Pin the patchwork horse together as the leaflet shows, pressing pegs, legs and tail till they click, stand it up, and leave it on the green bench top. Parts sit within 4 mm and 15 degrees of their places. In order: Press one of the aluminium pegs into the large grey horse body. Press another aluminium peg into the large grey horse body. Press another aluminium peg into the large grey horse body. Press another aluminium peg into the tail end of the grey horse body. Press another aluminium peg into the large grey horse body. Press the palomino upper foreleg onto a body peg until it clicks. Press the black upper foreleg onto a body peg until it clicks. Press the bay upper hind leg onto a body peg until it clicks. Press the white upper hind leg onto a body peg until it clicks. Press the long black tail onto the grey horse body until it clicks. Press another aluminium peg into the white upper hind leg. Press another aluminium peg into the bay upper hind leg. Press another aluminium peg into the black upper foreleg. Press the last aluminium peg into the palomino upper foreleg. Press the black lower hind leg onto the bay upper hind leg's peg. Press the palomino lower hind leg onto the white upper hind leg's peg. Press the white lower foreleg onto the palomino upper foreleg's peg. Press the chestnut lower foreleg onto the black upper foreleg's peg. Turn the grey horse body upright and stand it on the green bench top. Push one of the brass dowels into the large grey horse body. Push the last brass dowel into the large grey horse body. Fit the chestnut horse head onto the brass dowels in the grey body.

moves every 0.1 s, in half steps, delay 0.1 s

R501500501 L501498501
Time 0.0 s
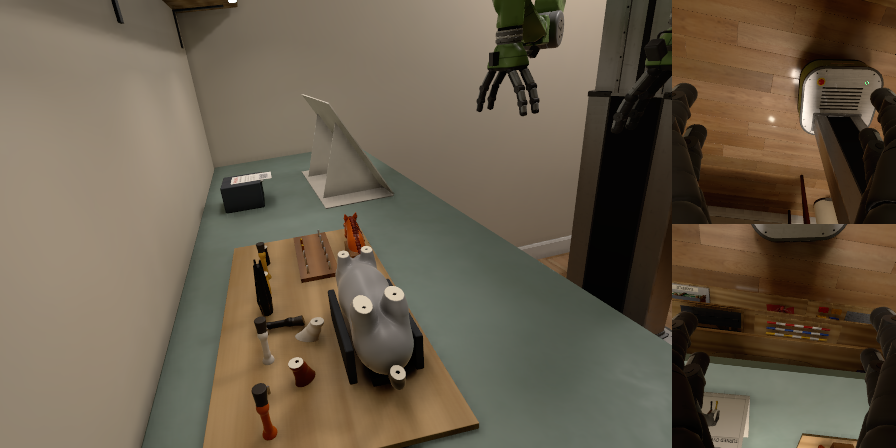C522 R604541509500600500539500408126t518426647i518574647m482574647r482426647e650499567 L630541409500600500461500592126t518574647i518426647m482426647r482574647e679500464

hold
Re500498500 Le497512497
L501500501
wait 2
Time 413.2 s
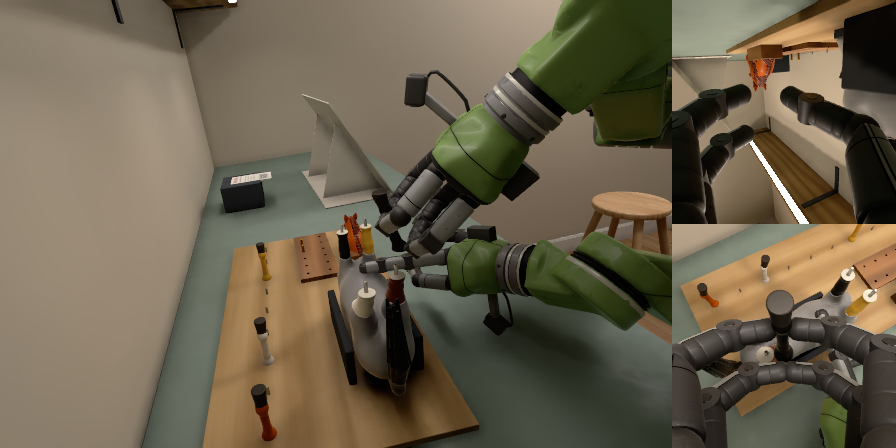C522 R512544344436572525531494595006t518488630i518510631m482507629r482496630e598527383 L522570380438522575422492438021t518504645i518467647m482467646r482607625e636566319

Ri498491495
Ri498491495
R496502494i498491495
R493504481498498502500i498491495
R492504477i498491495 L504524498
R495504486i498491495
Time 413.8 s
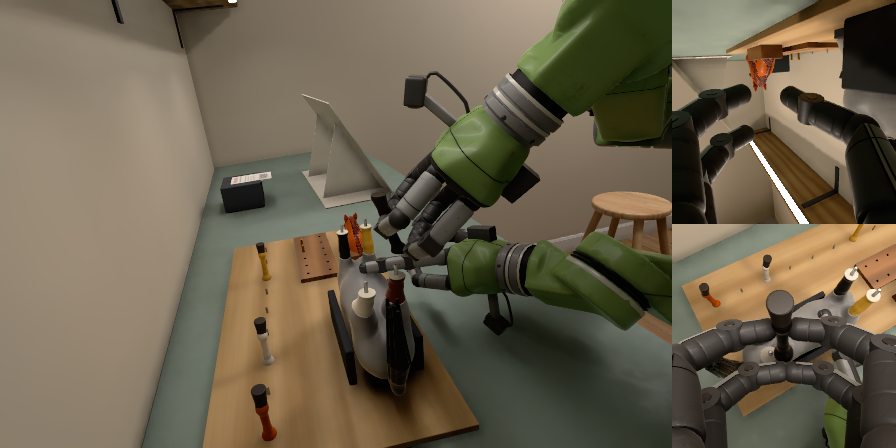C522 R512544342435572525531495595006t518488630i518510631m482507629r482496630e597527382 L522570380438522575422492438021t518504645i518467647m482467646r482607625e636566319

R496502494i498491495
R498502498i498491495
R498502500i498491495
R500504500i498491495
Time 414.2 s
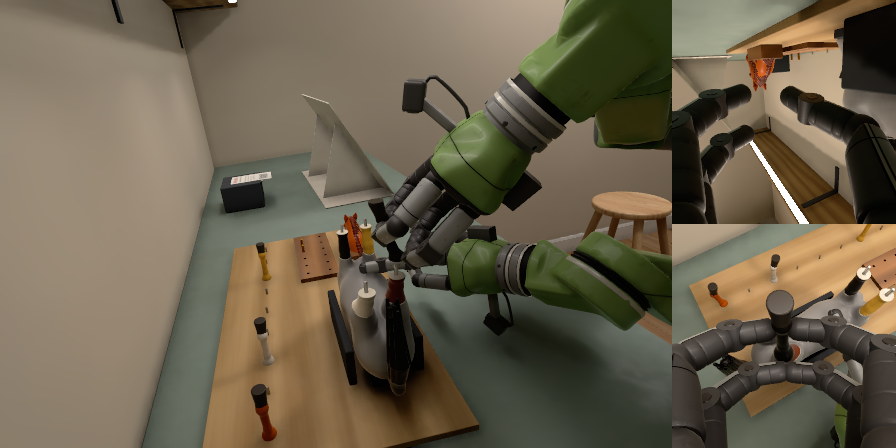C522 R511544340435572524530495595006t518488630i518510631m482507629r482496630e596527381 L522570380438522575422492438021t518504645i518467647m482467646r482607625e636566319

R500506500i498491495
R500508500i498491495
R498508500i498491495
R498506500i498491495
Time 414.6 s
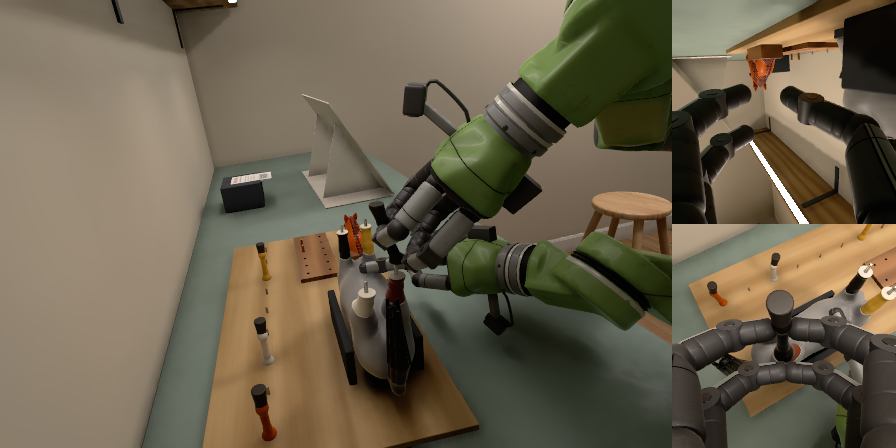C522 R511546340435572524530495595006t518488630i518510631m482507629r482496630e597528381 L522570380438522575422492438021t518504645i518467647m482467646r482607625e636566319

R500506500i498491495
R500508500i498491495
R500508500i498491495
Rt500507496i498490494m500491495r500509494
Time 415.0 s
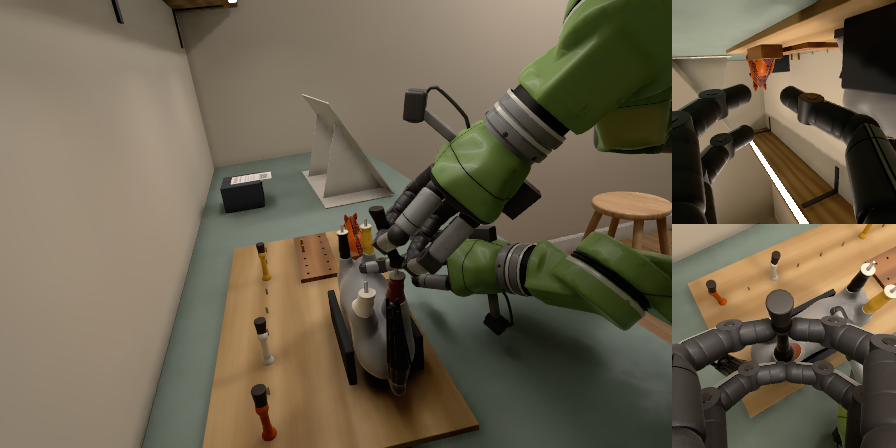C522 R511547340435572524530495595006t518488630i518510630m482507629r482496630e597528381 L522570380438522575422492438021t518504645i518467647m482467646r482607625e636566319

Rt500508495i498488493m500489494r500511493
R498506500t500510494i498486492m500487492r500513491
Rt500511494i498484491m500486491r500514490
Rt500512493i498482489m500484489r500516488
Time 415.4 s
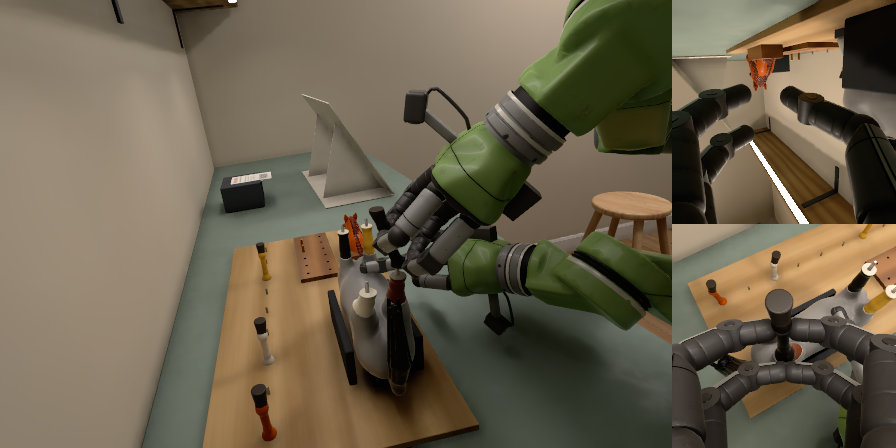C522 R511547340435572524530495595005t518489630i518510630m482506629r482496630e597528381 L522570380438522575422492438021t518504645i518467647m482467646r482607625e636566319

Rt500513492i498481488m500483488r500518487
Ri498481488
R500504502i498480488
Ri498480488
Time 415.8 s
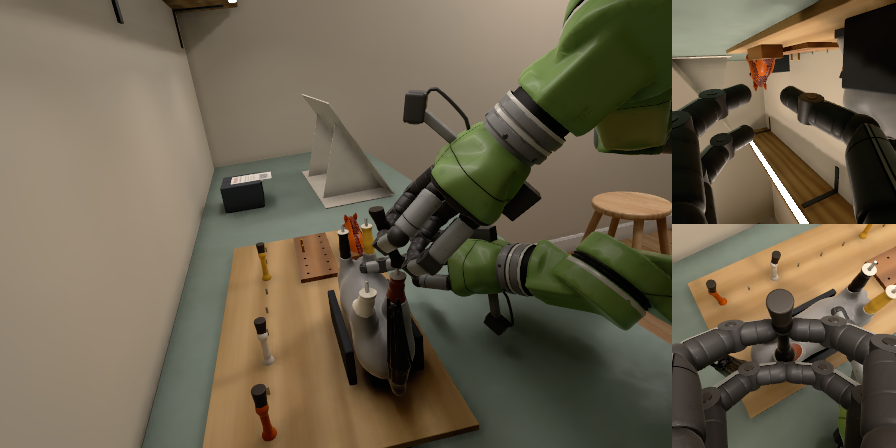C522 R511547340435572524530495595005t518489630i518510630m482506629r482496629e597528381 L522570380438522575422492438021t518504645i518467647m482467646r482607625e636566319

Ri498480488
R498506500i498481488
Ri498481488
Ri498481488
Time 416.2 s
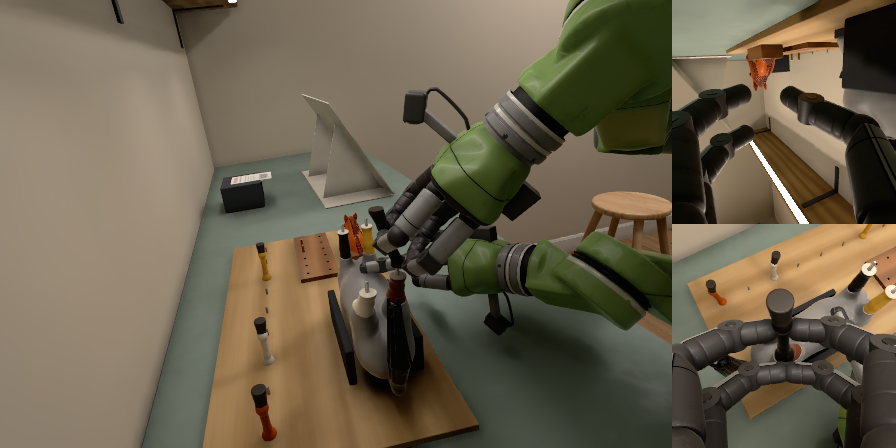C522 R511547340435572524530495595005t518489630i518510630m482506629r482496629e597528381 L522570380438522575422492438021t518504645i518467647m482467646r482607625e636566319

R498506500i498481488
Ri498481488
R500508500i498481488
Ri498481488
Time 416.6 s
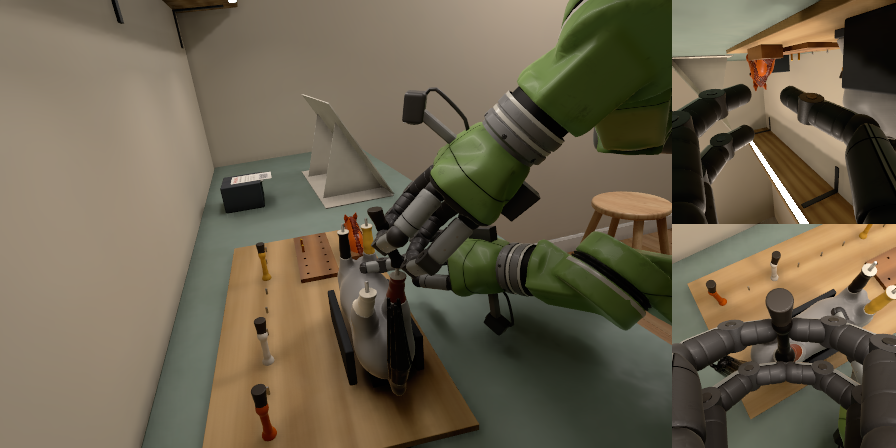C522 R511547340435572524530496595005t518489630i518510630m482506629r482496629e597528381 L522570380438522575422492438021t518504645i518467647m482467646r482607625e636566319

Ri498481488
R500508502i498481488
Ri498481488
Ri497481488
Rt501512493i497481489m500484489r500516488
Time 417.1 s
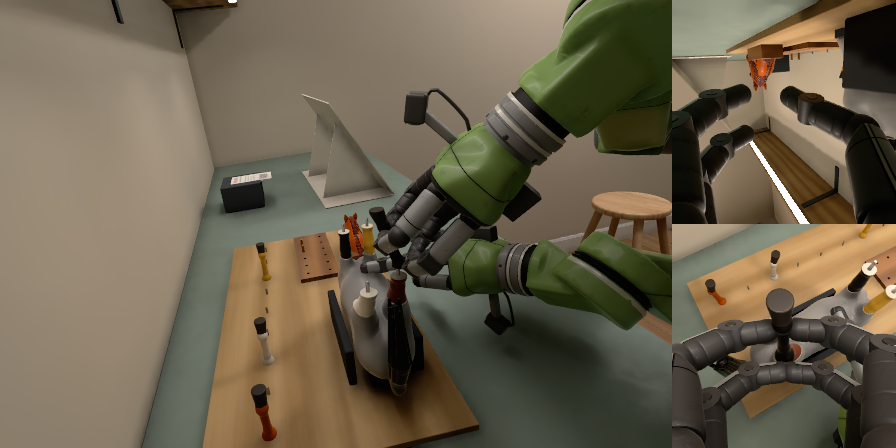C522 R511548340435572524530495595005t518489630i518510630m482506629r482496629e597528381 L522570380438522575422492438021t518504645i518467647m482467646r482607625e636566319

Rt500508496i497487493m500489494r500511493
R500500500t500505497i497491495m500493496r500508495
Ri497491495
Ri497491495
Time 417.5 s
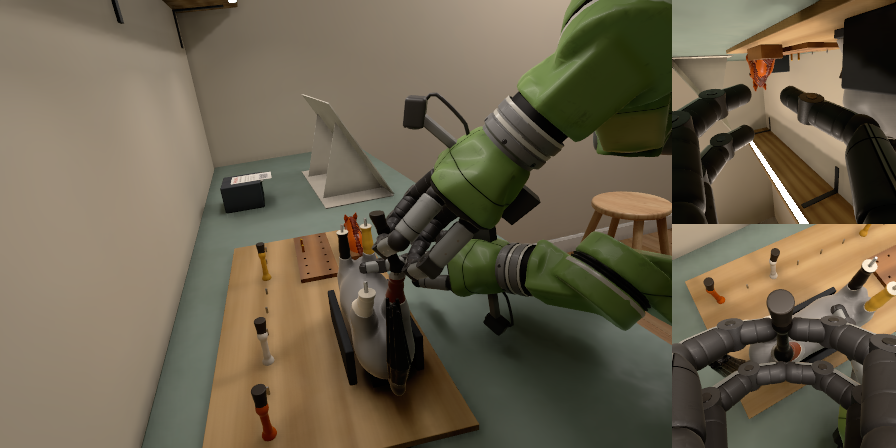C522 R511548340435572524530495595005t518489630i518510630m482506629r482496630e597529381 L522570380438522575422492438021t518504645i518467647m482467646r482607625e636566319

Ri497491495r500508495
R498502500i497491495
R498504500i497491495
Ri497491495
R500504500i497491495
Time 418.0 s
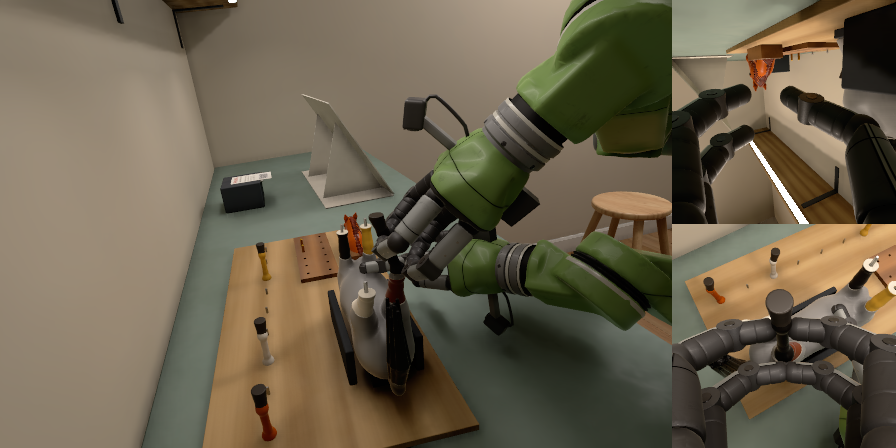C522 R511548340435572524530495595006t518488630i518510630m482506629r482496630e597529381 L522570380438522575422492438021t518504645i518467647m482467646r482607625e636566319

R500504500i497491495
Ri497491495
Ri497491495
Ri497491495
Ri497492496m500493497r500507496
Rt500502499i499496499m500497499r500503499
Rt500499500i500500501m500501500r500499500
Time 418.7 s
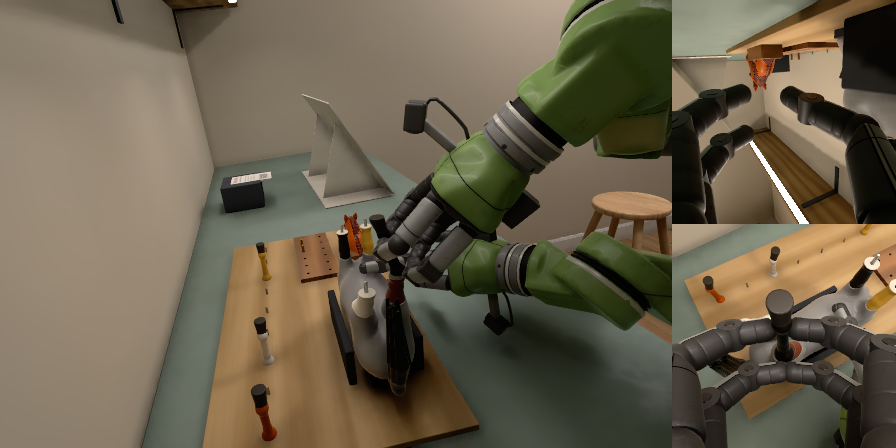C522 R511549340435572524530495595006t518488630i518510631m482506629r482496630e597529381 L522570380438522575422492438021t518504645i518467647m482467646r482607625e636566319

Ri500501500
Rt500498499i500502499m500502499r500499499
Rt500498499i500502499m500502499r500498499
Rt500496500i500504499m500505500r500495500
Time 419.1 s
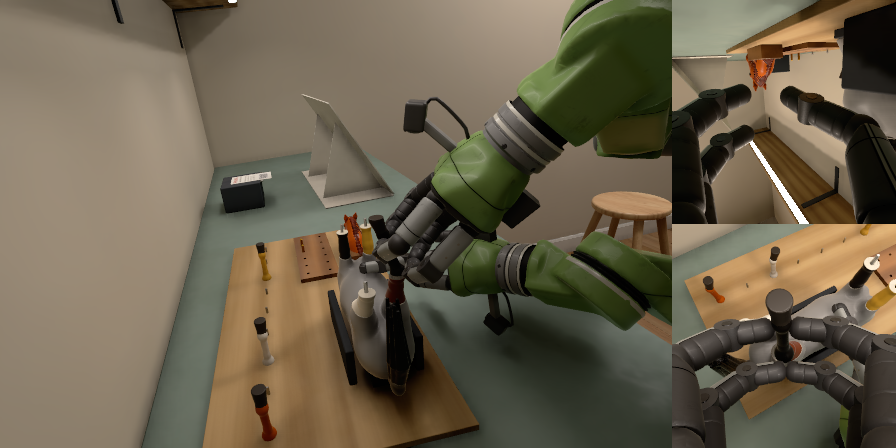C522 R511549340435572524530495595009t518486631i518512631m482508630r482494630e597529381 L522570380438522575422492438021t518504645i518467647m482467646r482607625e636566319

Rt500492501i500509500m500511501r500487501
Rt500494500i500507500r500487501
Rt500497500i500505500
hold
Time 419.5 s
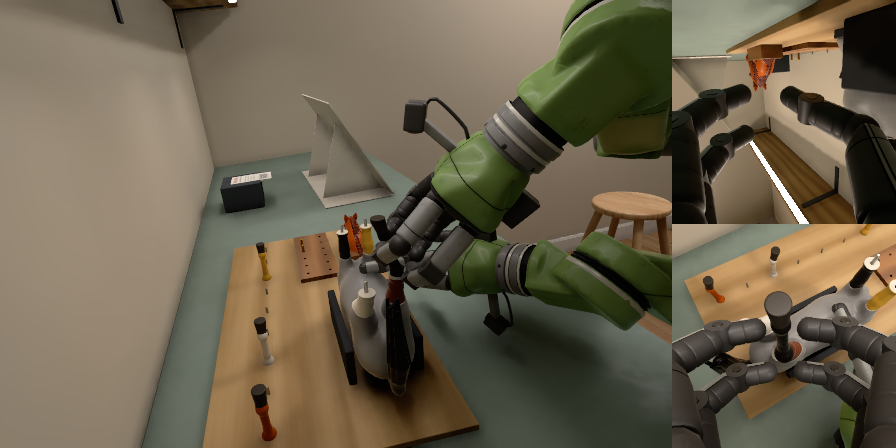C522 R511549340435572524530495595023t518479631i518518631m482517630r482484631e597529381 L522570380438522575422492438021t518504645i518467647m482467646r482607625e636566319

hold
Rm500501500
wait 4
R498494500
R498486500
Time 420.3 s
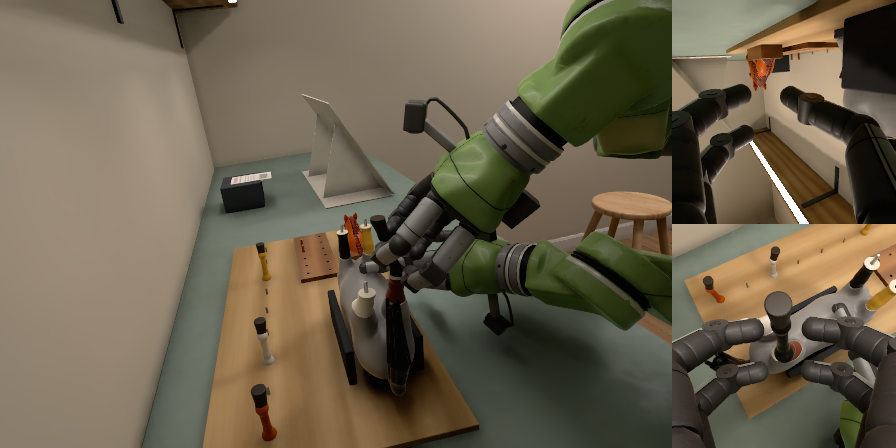C522 R511549340435572524530495595025t518479631i518520631m482520630r482480631e597529381 L522570380438522575422492438021t518504645i518467647m482467646r482607625e636566319

R500472500
R500460500
R500452500
R498454500
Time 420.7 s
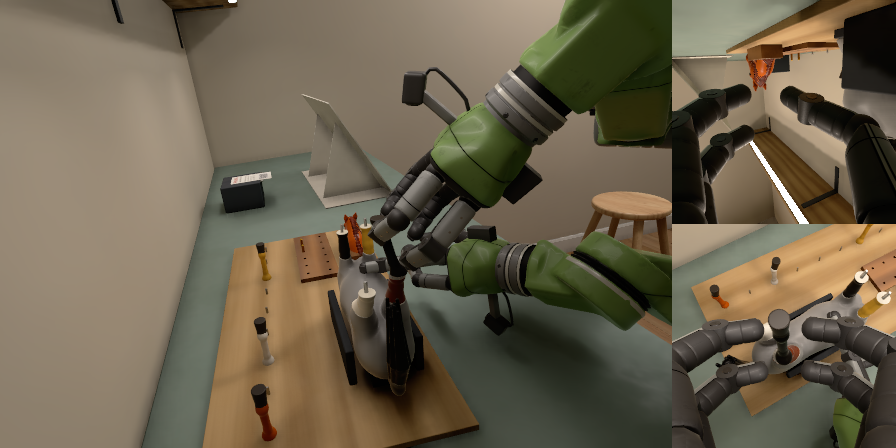C522 R511542340435572524530495595025t518479631i518520631m482520630r482480631e596526381 L522570380438522575422492438021t518504645i518467647m482467646r482607625e636566319

R498460500
R500472502
R500484500
hold
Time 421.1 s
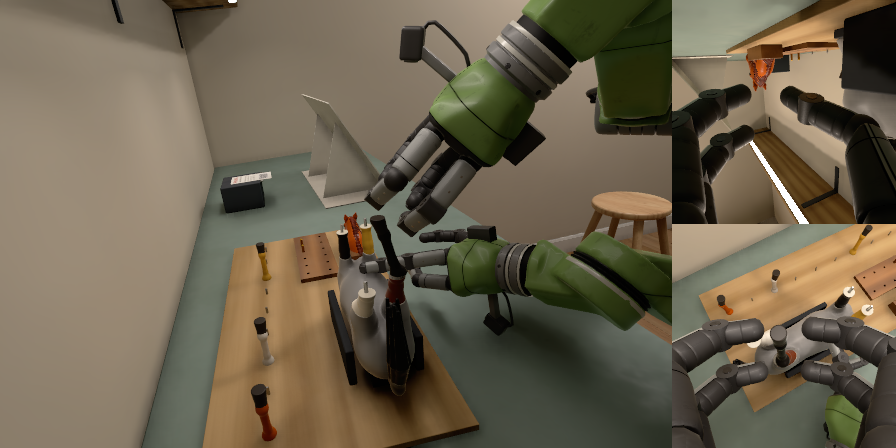C522 R511534340435572524530495595025t518479631i518520631m482520630r482480631e595522379 L522570380438522575422492438021t518504645i518467647m482467646r482607625e636566319

R498500500
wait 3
Rt500499501i500501501m500501501r500499501
Rt500490509i500510509m500510509r500490509
Rt500474516i500529517m500529517r500471517
Rt500457515i500544515m500544515r500456515
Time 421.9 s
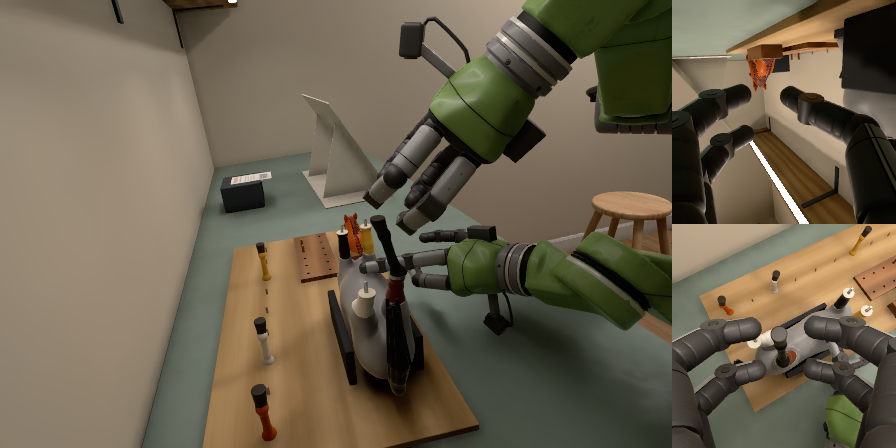C522 R511534340435572524530495595034t518474636i518525636m482525636r482475636e595521379 L522570380438522575422492438021t518504645i518467647m482467646r482607625e636566319

Rt500457507i500540508m500540508r500460508
Ri500529500m500529500r500471500
Rt500487498r500486498
hold
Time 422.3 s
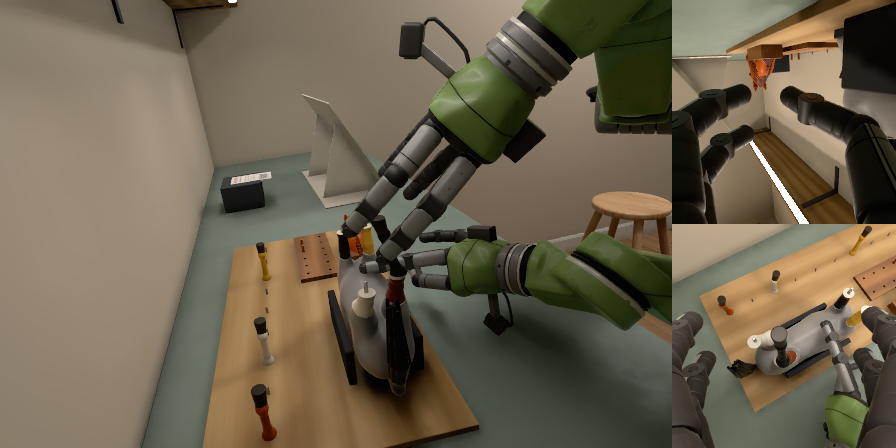C522 R511534340435572524530495595126t518428647i518570647m482571647r482429648e595521379 L522570380438522575422492438021t518504645i518467647m482467646r482607625e636566319

hold
hold
R498500500496504498500t500511500i500495500m500494500r500505500
R498498500492510495500t500514500i500489500m500489500r500511500
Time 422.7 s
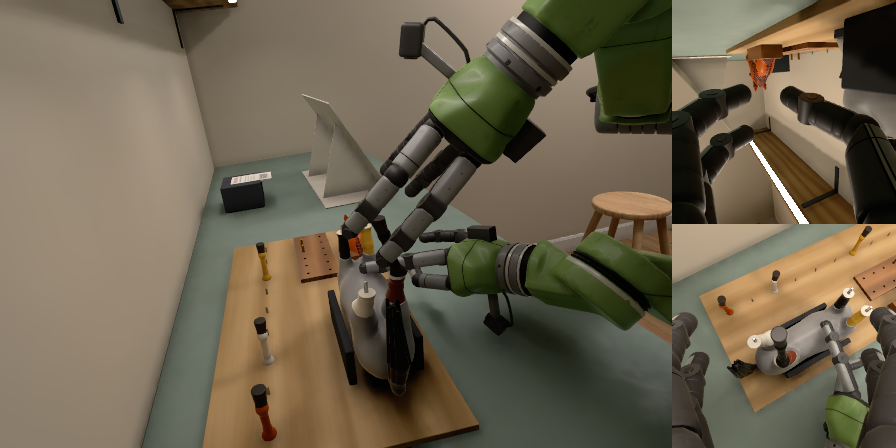C522 R511534340436573524531496595126t518428647i518573647m482573647r482427647e595521379 L522570380438522575422492438021t518504645i518467647m482467646r482607625e636566319

R498498498489514493500t500512500i500489500m500488500r500511500
R498498498485518491500t500508500i500489500m500489500r500511500
R496498498481522488500t500505500i500489499m500489499r500511499
R496496498479526486500t500505500i500489500m500489500r500511500
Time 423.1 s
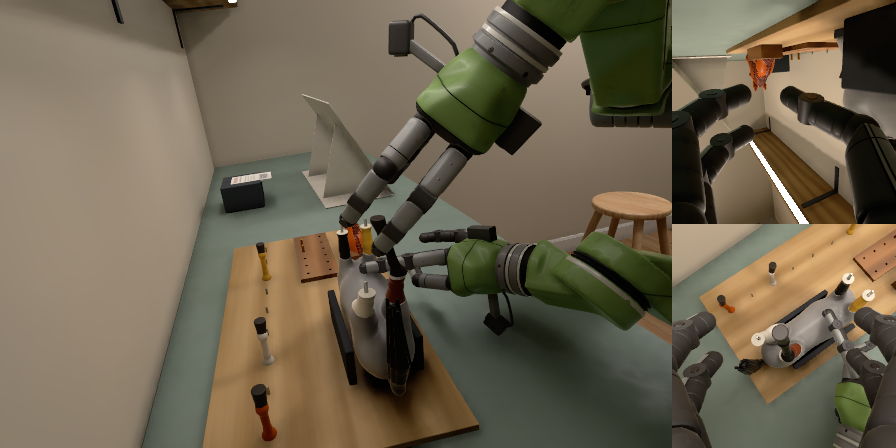C522 R511534340442578524542503591103t518442647i518560647m482560647r482440647e592519377 L522570380438522575422492438021t518504645i518467647m482467646r482607625e636566319

R496496498477526486500t500504500i500489500m500489500r500511500
R496498500477526486500t500506500i500488500m500488500r500512500
R498498500477526486500t500507500i500488500m500488500r500511500
R498496500479526486500t500508500i500488500m500488500r500511500
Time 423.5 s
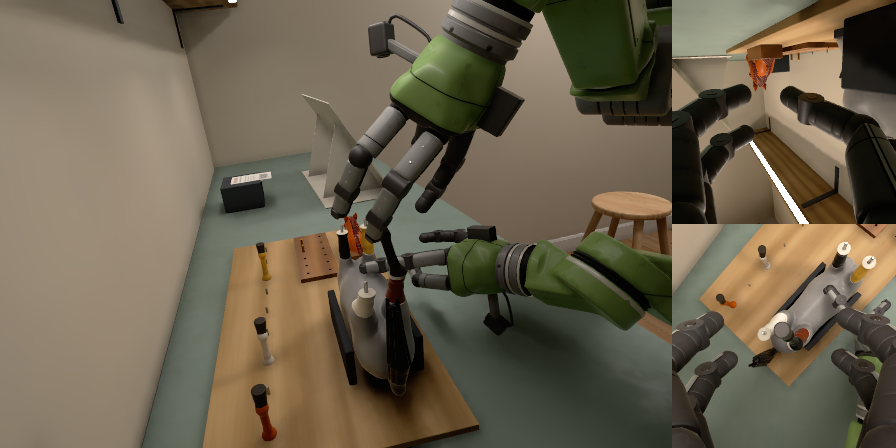C522 R511533339455587521559512580082t518448647i518546647m482546647r482453647e587514375 L522570380438522575422492438021t518504645i518467647m482467646r482607625e636566319

R496496498479526486500t500508500i500488500m500488500r500512500
R496498498477526486500t500508500i500495500m500495500r500510500
R498498498477526488500t500508500i500495500m500495500r500505500
R498498500479526488500t500510500i500497500m500497500r500503500e483482509
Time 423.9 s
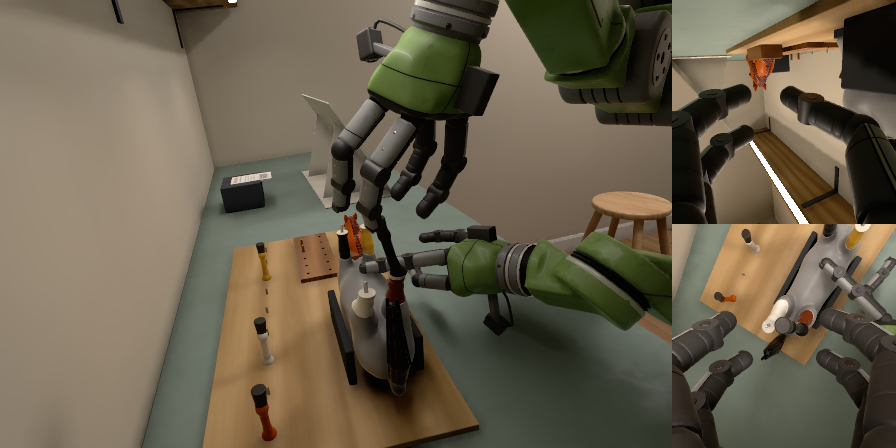C522 R511533338469594512577518562060t518459647i518535647m482535647r482466647e581510376 L522570380438522575422492438021t518504645i518467647m482467646r482607625e636566319

R496498500479524486500t500502500i500495499m500495499r500505499
R496496500477524486500t500509498i500483496m500483496r500517496e485480513 Le502498498
R498498500477526486500t500504500i500499500m500499500r500501500
R498496500479526488500t500508499i500492499m500493499r500507499e489486515 Le502504498
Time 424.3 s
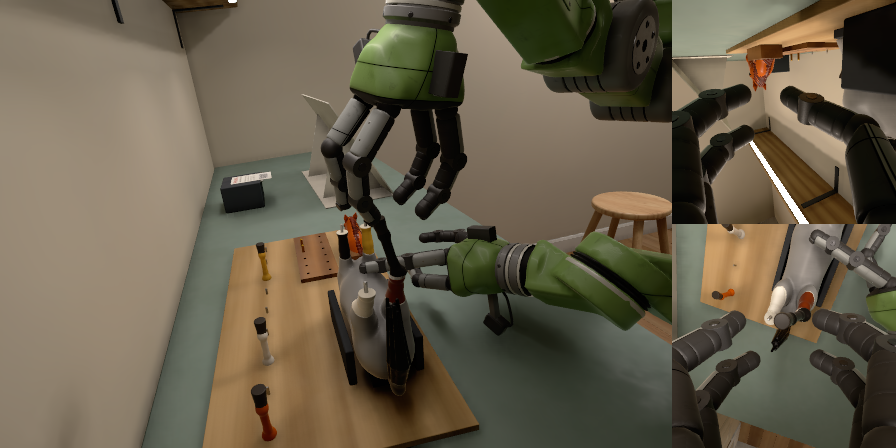C522 R510532338479598503587518546044t518466646i518526645m482526645r482475645e578507377 L522570380438522575422492438021t518504645i518467647m482467646r482607625e636565319

R498498500479526488500t500500501i500508502m500508502r500492502
R498498500477526486500r500494501e487496517
R498498500477526486500e489498517
R498498500479526488500e491500517
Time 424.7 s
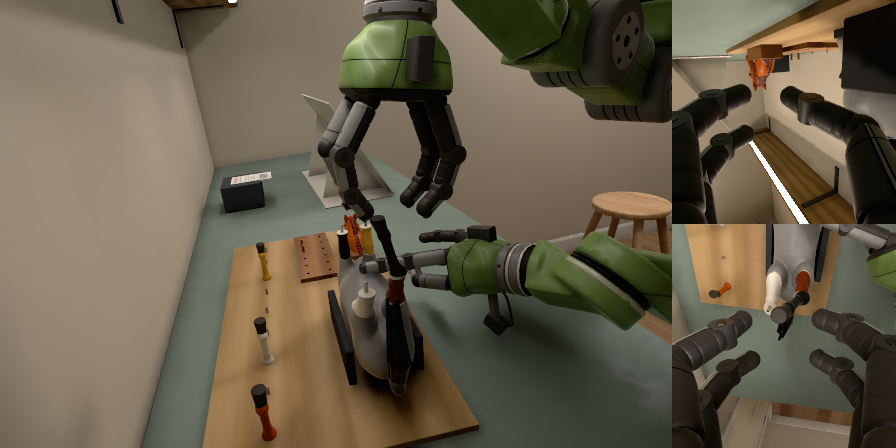C522 R510532337487599490596515524046t518468647i518530647m482530646r482470647e576505381 L522570380438522575422492438021t518504645i518467647m482467646r482607625e636565319

R498500500479526486500
R498498500477526486500e489512517
R498498500477526488500
R500500500479524488500
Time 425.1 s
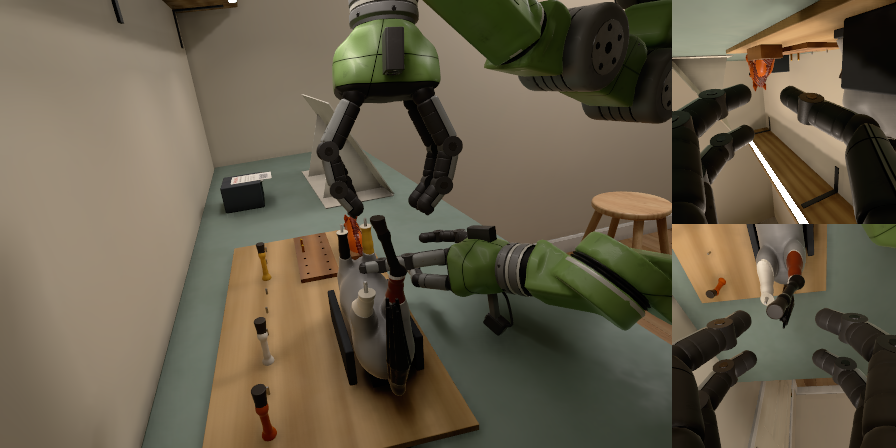C522 R510531337494597476600507503048t518468647i518532647m482532647r482468647e574506384 L522570380438522575422492438021t518504645i518467647m482467646r482607625e636566319

R498500500485518491500
R498502498489512493500
R500516498494508496500
R500536500
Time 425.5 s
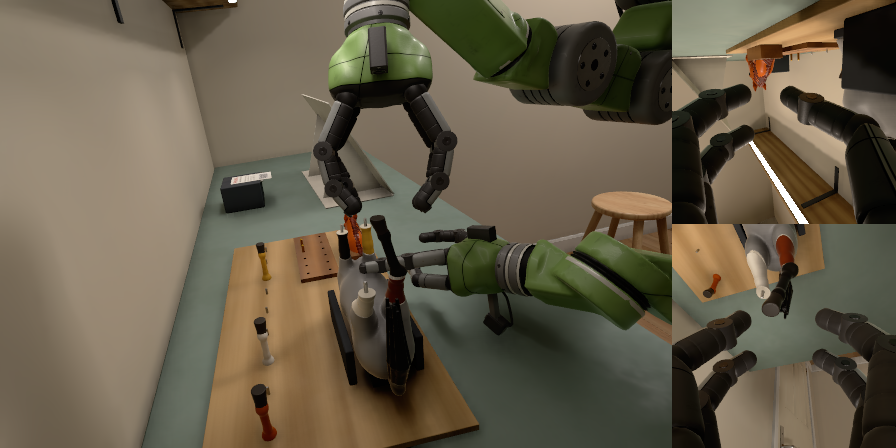C522 R510532336496594466599501490048t518468647i518532647m482532647r482468647e572512387 L522570380438522575422492438021t518504645i518467647m482467646r482607625e636566319

R500552500500500500500
R500558500
R500548500
R500534500
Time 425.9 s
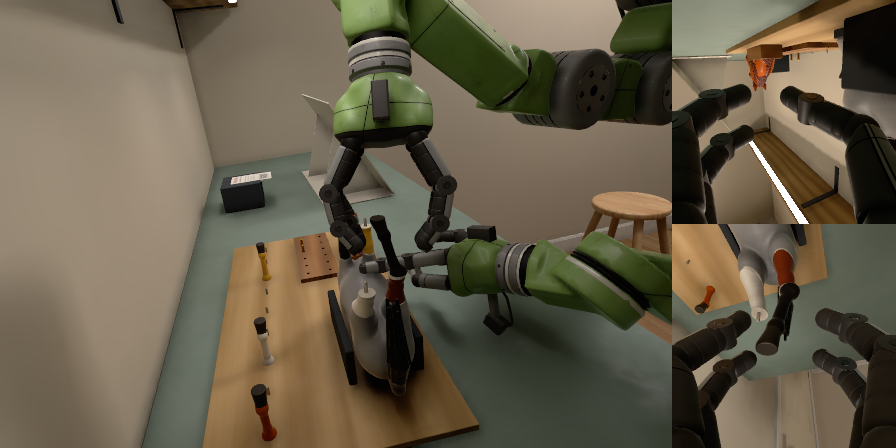C522 R510543336496594466599500489048t518468647i518532647m482532647r482468647e573518388 L522570380438522575422492438021t518504645i518467647m482467646r482607625e636566319

R500522500
R500512500
R500506500
hold
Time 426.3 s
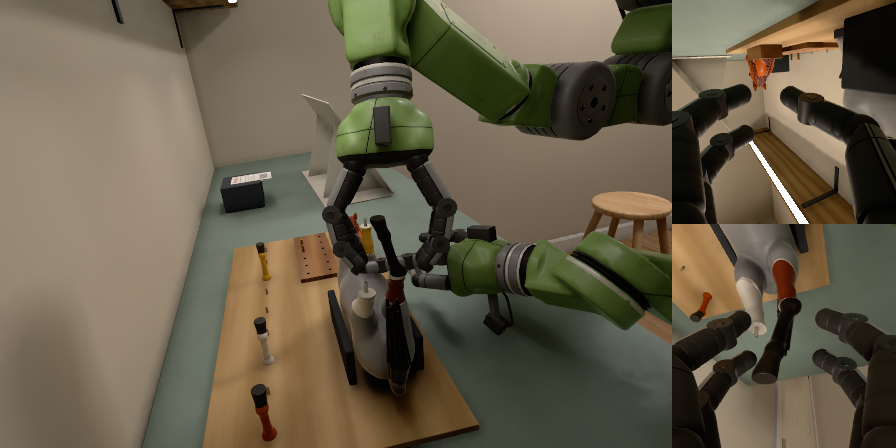C522 R510547336496594466599500490048t518468647i518532647m482532647r482468647e574522388 L522570380438522575422492438021t518504645i518467647m482467646r482607625e636566319

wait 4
R500498500
hold
hold
hold
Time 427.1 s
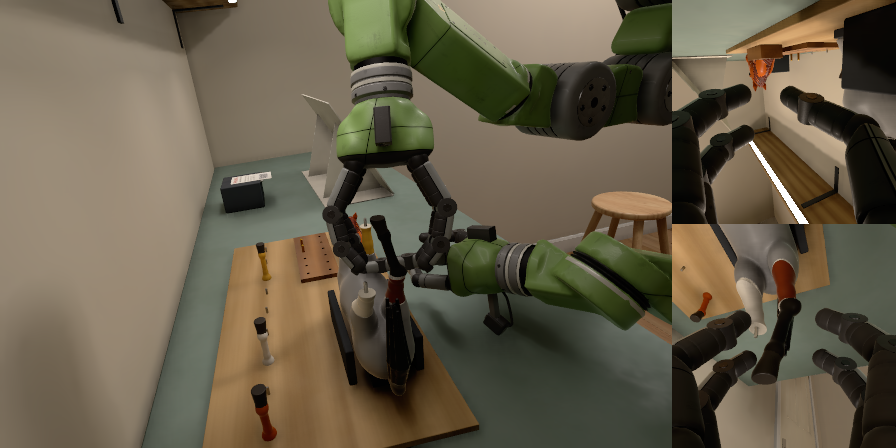C522 R510546336496594466599501489048t518468647i518532647m482532647r482468647e574522388 L522570380438522575422492438021t518504645i518467647m482467646r482607625e636566319

R502502500t500505500i500495500m500495500r500505500
hold
Rt500505500i500495500m500495500r500505500
Rt500505500i500495500m500495500r500505500
R500502498t500505500i500495500m500495500r500505500
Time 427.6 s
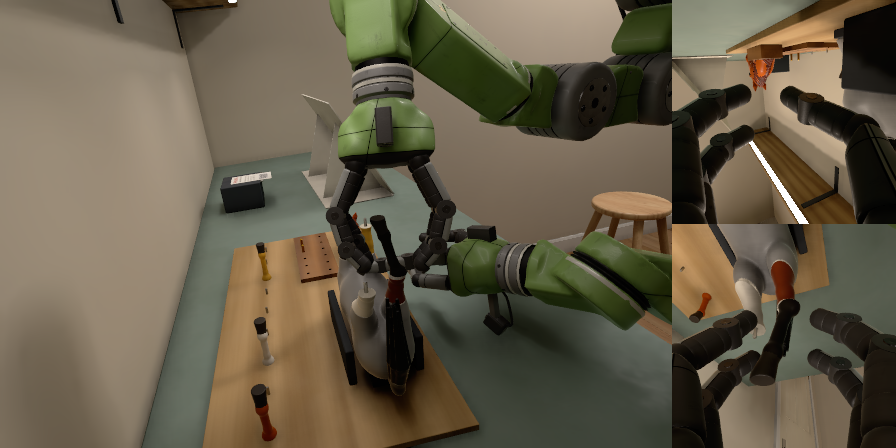C522 R510547336496594466599501490038t518473647i518527647m482527647r482473647e575522388 L522570380438522575422492438021t518504645i518467647m482467646r482607625e636566319

Rt500505500i500495500m500495500r500505500
Rt500505500i500495500m500495500r500505500
Rt500505500i500495500m500495500r500505500
Rt500505500i500495500m500495500r500505500
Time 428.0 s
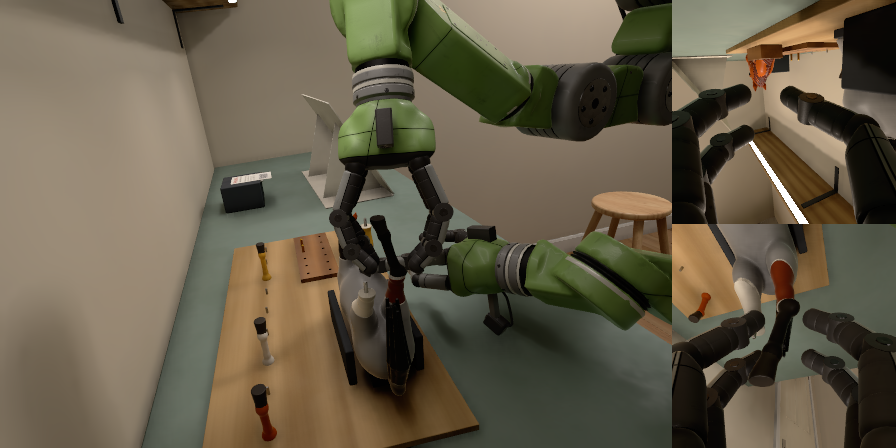C522 R510547336496594466599501490026t518479647i518522647m482522647r482478647e575522388 L522570380438522575422492438021t518504645i518467647m482467646r482607625e636566319

Rt500505500i500495500m500495500r500505500
Rt500505500i500495500m500495500r500505500
Rt500505500i500495500m500495500r500505500
Rt500505500i500495500m500495500r500505500
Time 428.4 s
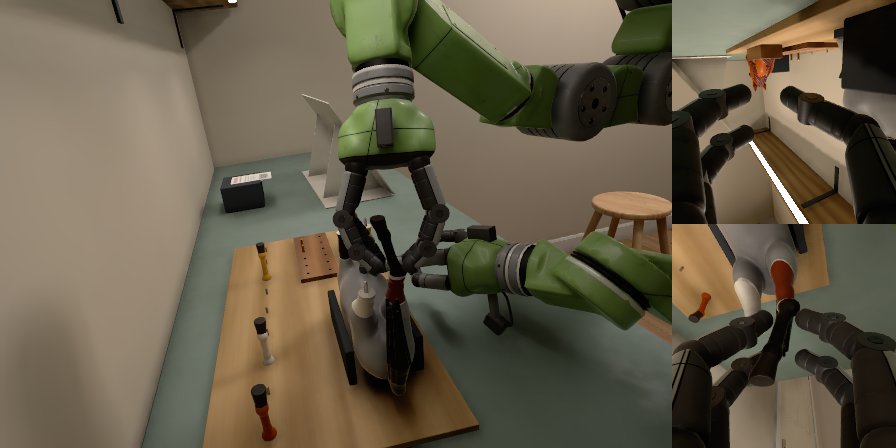C522 R510547336496594466599501490015t518485647i518516647m482516647r482484647e575522388 L522570380438522575422492438021t518504645i518467647m482467646r482607625e636566319

Rt500505500i500495500m500495500r500505500
Rt500500499i500499500m500495500r500505500
R500500500t500499499m500495500r500505500
Ri500500499m500495500r500505500
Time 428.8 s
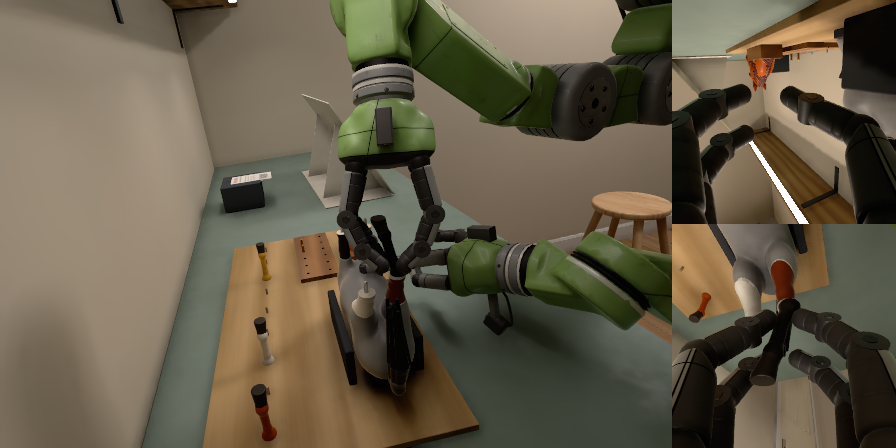C522 R510547336496594466599501490011t518487647i518514647m482510647r482490647e575522388 L522570380438522575422492438021t518504645i518467647m482467646r482607625e636566319

R500500500500502500500m500495500r500505500
R498500500500514500500t500505498i500492497m500494497r500506497
R498500502498526500500t500513494i500479491m500483490r500517490
R498500502498532500500t500520490i500469483m500473482r500527482
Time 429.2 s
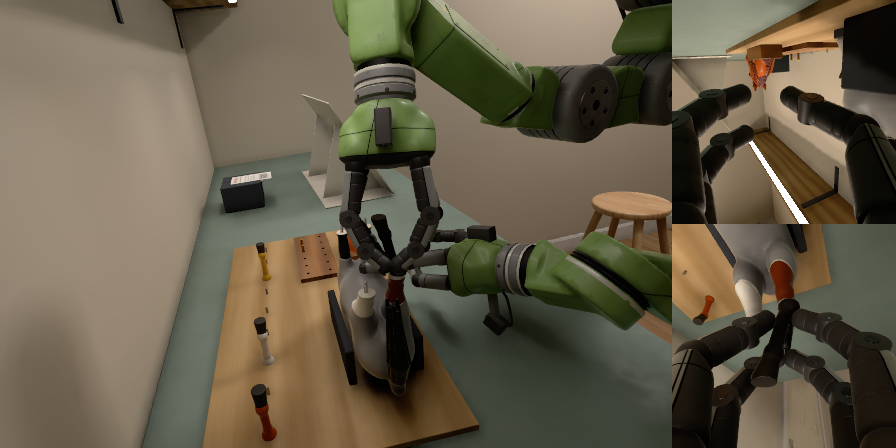C522 R510547336494594466598500483010t518487646i518513646m482506646r482494646e575523388 L522570380438522575422492438021t518504645i518467647m482467646r482607625e636566319

R498500502500534500500t500521489i500468482m500472481r500528481
R496502502500534500500m500473483r500527483
R496500504500534500500i500470483
R496500504500534502500
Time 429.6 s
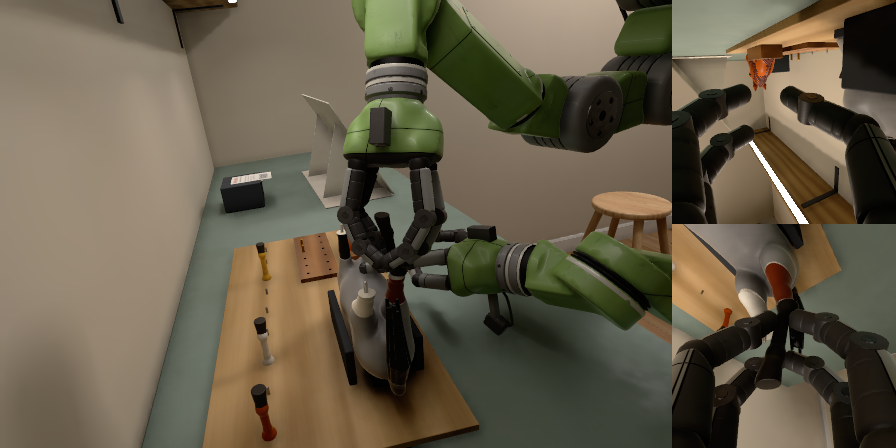C522 R510547337486594468591500459007t518489645i518512646m482505645r482495645e577526388 L522570380438522575422492438021t518504645i518467647m482467646r482607625e636566319

R496500502500534502500e512510499
R498502504500534500500
R498502504500534500500
R498502504500534502500
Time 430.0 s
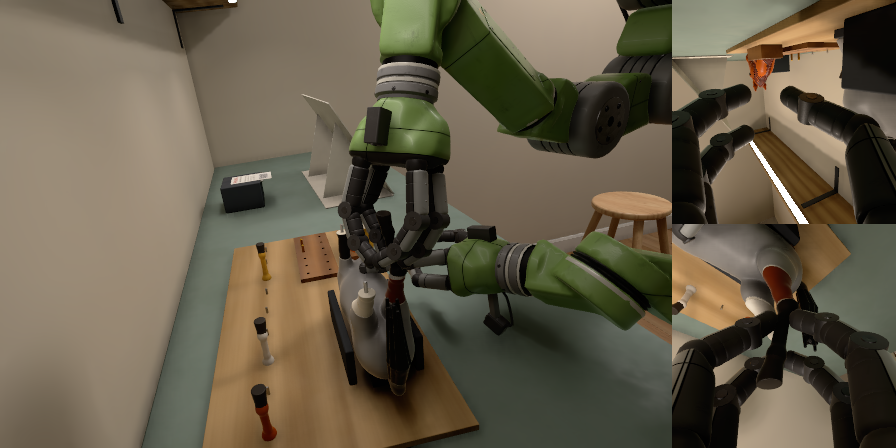C522 R509547337478594472577500437006t518489645i518512646m482505645r482495645e579528387 L522570380438522575422492438021t518504645i518467647m482467646r482607625e636566319

R498502504500534502500
R498502504500534500500
R498502504500534500500
R498502506500534500500
